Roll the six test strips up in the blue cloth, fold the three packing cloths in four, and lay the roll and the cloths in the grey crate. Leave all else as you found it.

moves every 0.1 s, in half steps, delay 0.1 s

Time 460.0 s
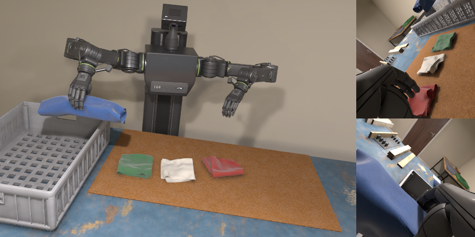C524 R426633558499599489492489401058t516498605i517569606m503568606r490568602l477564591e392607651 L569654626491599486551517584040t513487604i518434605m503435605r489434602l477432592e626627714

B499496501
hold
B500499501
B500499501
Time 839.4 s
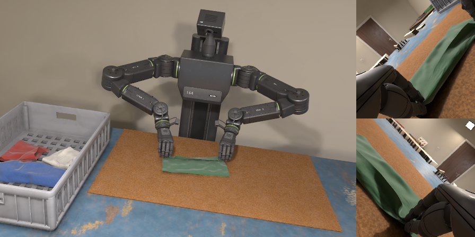C524 R509694587508596473529472408000t513532606i519543606m502541606r489538603l476540592e433637654 L566694594492596473528528592000t512469606i518458606m503460606r489462602l477461592e648635638

R503466482506500502500t502520493m501493497 L501464481506500499500t501480492
R503454475506500502500 L503454475507500497500
R504446471508500503500t502520492 L502448470508500499500
R504446466508500503500i500489495e519454479 L501446467508500499500e498474499
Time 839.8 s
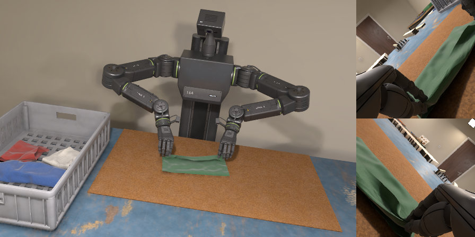C524 R509689584507597476529475408000t512533606i517543606m503541607r489538603l476540592e434633653 L566689591493597476529525593000t514468605i523459605m503461606r489462602l477461592e648630637

R504448463508500503500e522454479 L502450462508500499500e493460495
R504452459508500503500 L503452461507500497500
R502454455508500503500 L504454456507500497500
R504458453506500502500 L504456453507500497500
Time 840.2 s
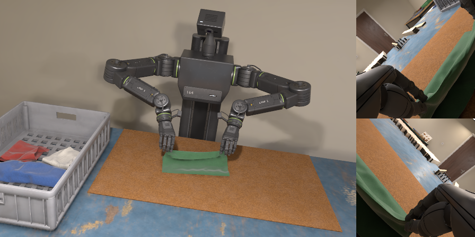C524 R509681578506598481530480407000t513533605i519542606m503540606r489538603l476540592e438626649 L567681585494598481529520594000t514468605i523459605m503461606r489462602l477461592e647624637

R503460451506500502500 L503460451507500497500
R504464449506500502500 L504466449507500497500
R504468446506500502500 L504470446507500497500
R504476446 L503476443
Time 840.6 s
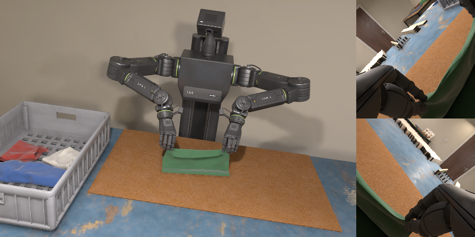C524 R510674570504599485530485406000t513533605i520543606m503540606r489538603l476540592e443621645 L567674576495599486529515594000t514468605i523459605m503461606r489462602l477461592e644619636

R503482443503500502500e542488471 L504482442504500498500e473486483
R504490442503500502500 L503488441
R503496441 L504498442503500500500
R504506442502500501500 L504506442
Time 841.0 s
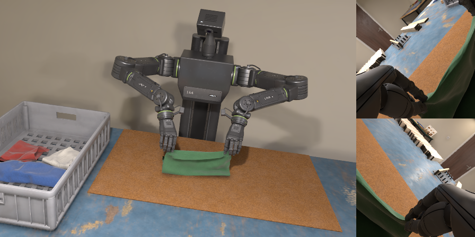C524 R510671560503599488530488405000t513533605i520543606m503540606r489538603l476540592e449619640 L568671566496599489530512595000t514468605i523459605m503461606r489462602l477461592e640617633

R503512448 L504514449501500498500
R502516455 L502516455
R501516467 L501514467
R500512476 L503512475
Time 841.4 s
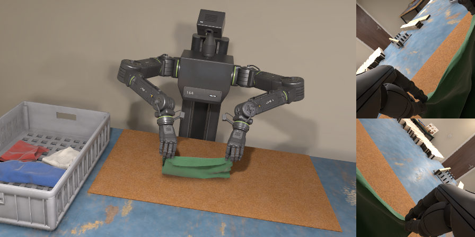C524 R511673550503599490530489405000t513533605i520543606m503540606r489538603l476540592e456622636 L568673557497599490530510595000t514468605i523459605m503461606r489462602l477461592e636618630

R502508487 L502508487
hold
hold
hold
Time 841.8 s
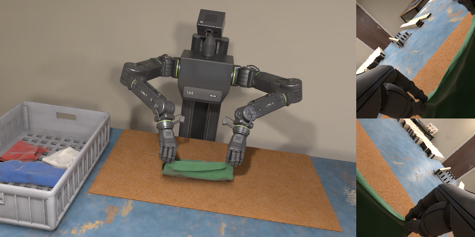C524 R511675546503599489530489405000t513533605i520543606m503540606r489538603l476540592e459624634 L569675553497599490530510595000t514468605i523459605m503461606r489462602l477461592e634620628

hold
R498502513 L498502513499500502500
R497506525498500499500 L497506525
R496508537e475492511 L496508537497500500500e513498509
R496510544497500498500 L497510542497500500500
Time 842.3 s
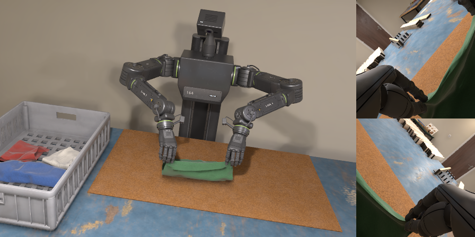C524 R511675548503599489530489405000t513533605i520543606m503540606r489538603l476540592e458624635 L569675554496599490530511595000t514468605i523459605m503461606r489462602l477461592e635620629

R498514545497500498500 L498512545494500501500
R498518545497500498500 L498516545
R496520544496500499500 L496520544496500502500
R497522542494500498500 L497522542496500502500
